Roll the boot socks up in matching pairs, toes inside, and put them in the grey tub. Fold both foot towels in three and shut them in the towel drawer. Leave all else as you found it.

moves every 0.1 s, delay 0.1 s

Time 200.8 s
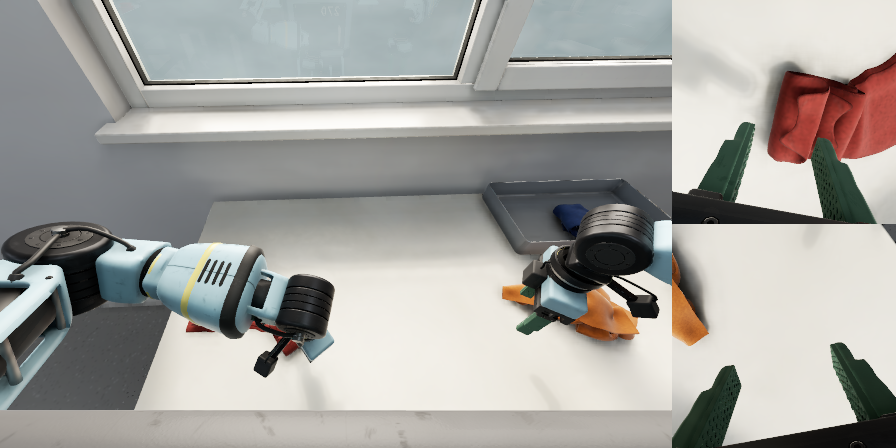C548 R589621305500600500450500414070e640545251 L482640302486597518440477577048e415572300 E500548

L500499501511500509500
L499499501512500510505
L499499501512501509500e527493507
L500499501512501509503e530487509
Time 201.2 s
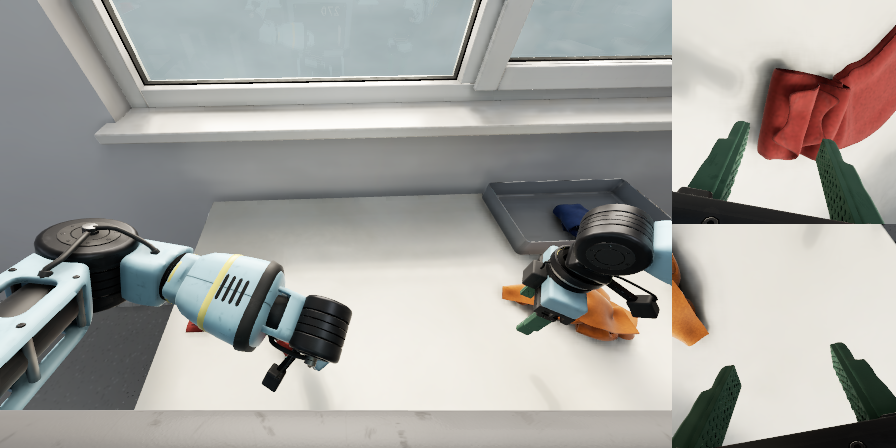C548 R589621305500600500450500414070e640545251 L482639302475592532444460572053e422572301 E500548

L500499502512500510500e533486507
L500499501511500509500e531489505
L499499500507500505500
L499500500
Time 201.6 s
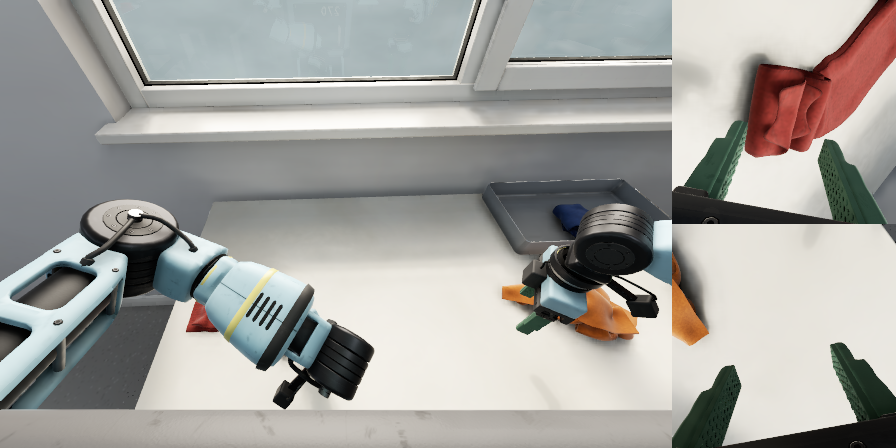C548 R589621305500600500450500414070e640545251 L482639303463579549452439563056e437567304 E500548

hold
hold
L500503501501500501500e506496501
L499505503502500502500e510494501
